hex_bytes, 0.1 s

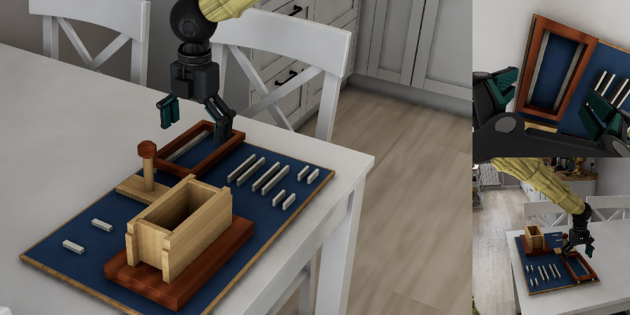R -69 628 1119, 0 100 0, 86 0 -50, 112. Camera 1448, 1 52 85, 100 -2 0

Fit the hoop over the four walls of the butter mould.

80D80181B7FF803814000
